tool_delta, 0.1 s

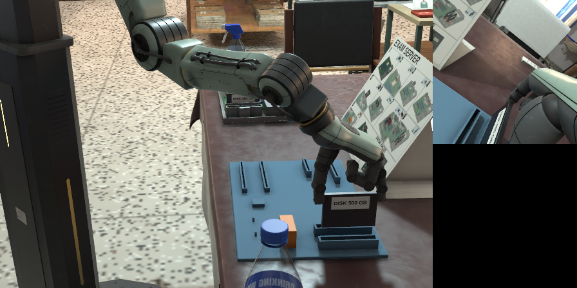R 234 511 934, 2 100 0, 100 -2 2, 64, tips 20 0 149, 19 113 151, 8 54 76, -13 51 68. Base. Camera 1398, -1 40 92, 100 2 0

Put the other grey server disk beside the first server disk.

R532493477500500500485t501527500i502475501m500499501r500499500 B500500500
